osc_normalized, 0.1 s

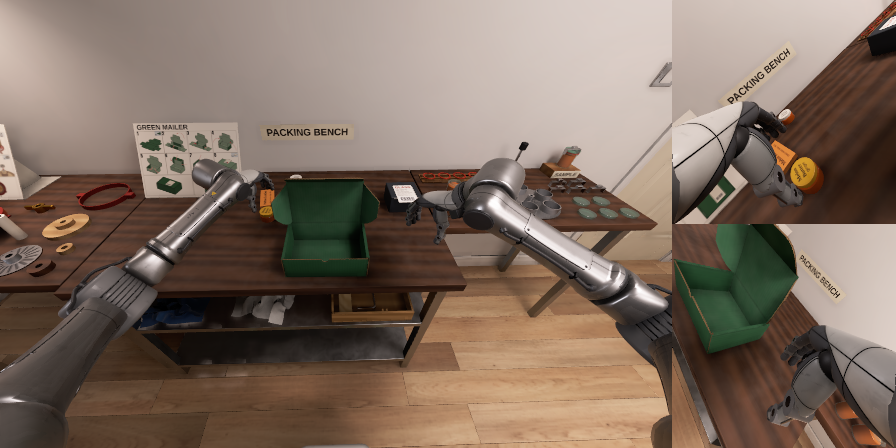R 622 -256 935, 1 0 -100, 87 49 1, 74, tips 11 6 134, 25 96 136, 6 96 135, -12 97 132. L 851 239 891, 24 -9 -97, -91 33 -26, 91, tips 10 2 134, 25 -105 136, 7 -105 135, -12 -106 131. Base. Camera 140 -3 1386, 75 -2 -66, -3 -100 0

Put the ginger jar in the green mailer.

[0.000, 0.000, 0.000, 0.000, 0.000, 0.000, -0.43, 0.000, 0.000, 0.000, 0.000, 0.000, 0.000, 0.000, 0.000, 0.000, 0.000, 0.000, 0.000, 0.028, -0.005, -0.089, 0.000, 0.000, 0.000, -0.62, 0.000, 0.000, 0.000, 0.000, 0.007, 0.000, 0.000, 0.008, 0.000, 0.000, 0.008, 0.000, 0.000, 0.000, 0.000]
